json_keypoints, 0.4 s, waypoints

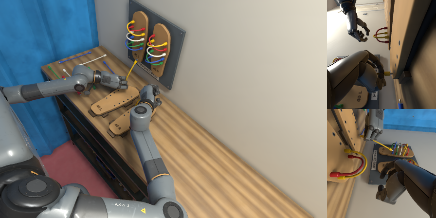R 631 4 136, 86 -1 -50, 19 93 30, 8, tips 17 29 108, 25 64 109, 6 44 75, -13 40 67. L 603 222 53, 86 8 -50, -26 91 -31, 0, tips 18 -38 108, 24 -51 109, 6 -45 63, -14 -44 56. Base. Camera 166 -424 779, 51 42 -75, 75 -65 15
{"right": {"points": [527.0, 5.9, 196.8, 627.9, -8.7, 132.0, 633.3, 17.6, 140.6], "thumb": [17.4, 29.2, 107.9], "index": [25.5, 63.9, 109.2], "middle": [5.6, 44.0, 75.1], "ring": [-13.1, 40.4, 66.5]}, "left": {"points": [499.7, 212.5, 112.8, 600.7, 231.3, 50.0, 605.9, 213.0, 56.2], "thumb": [18.4, -37.6, 107.9], "index": [24.3, -51.4, 109.5], "middle": [5.6, -45.2, 62.9], "ring": [-13.6, -43.5, 55.7]}, "base": [0.0, 0.0, 0.000]}

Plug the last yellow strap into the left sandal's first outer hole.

{"right": {"points": [527.1, 6.3, 196.9, 627.8, -8.8, 131.9, 633.4, 17.8, 140.6], "thumb": [17.1, 28.3, 107.2], "index": [25.4, 64.7, 108.5], "middle": [5.6, 43.9, 74.7], "ring": [-13.2, 40.7, 66.6]}, "left": {"points": [497.2, 214.4, 107.5, 597.8, 232.4, 43.8, 602.9, 214.0, 49.8], "thumb": [20.8, -56.1, 96.9], "index": [23.3, -33.9, 96.5], "middle": [5.6, -45.2, 62.6], "ring": [-13.7, -43.5, 55.8]}, "base": [0.0, 0.0, -0.001]}
